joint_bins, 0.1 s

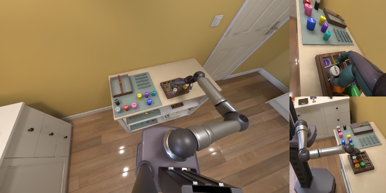R joints 70 100 88 87 -70 64 -54, 548 -110 76, -2 0 -100, 44 90 -1, 54, tips 15 12 124, 23 81 126, 6 81 125, -10 40 65, -21 39 58. Torso joints 742. Base. Camera 10 155 812, 51 2 -86, 4 -100 0

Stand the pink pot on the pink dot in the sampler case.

129 126 127 141 125 123 140 146 128 128 128 128 128 128 128 128 128 128 128 128 128 128 128 128 128 128 128
